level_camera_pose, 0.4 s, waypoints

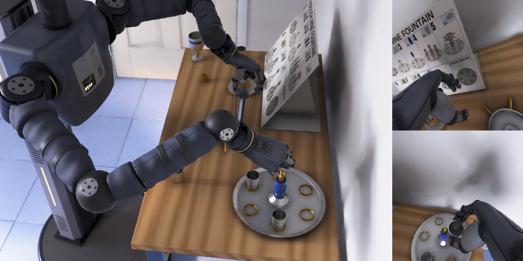R 159 884 844, 15 90 41, 94 1 -35, 30, tips 15 24 124, 24 69 125, 7 69 125, -10 43 56, -22 42 50. L 128 972 1238, 0 99 -12, -98 -3 -20, 49, tips 15 -14 125, 23 -79 126, 7 -79 125, -10 -40 66, -21 -39 60. Base. Camera 1086, -3 68 74, 100 4 0
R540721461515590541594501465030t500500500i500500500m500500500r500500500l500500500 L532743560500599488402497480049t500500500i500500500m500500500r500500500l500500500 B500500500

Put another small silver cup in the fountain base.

R560730455525590535580500441015t501514497i499494498m500492498r500499500l501499500 L533745598501600494408498461049r500500499
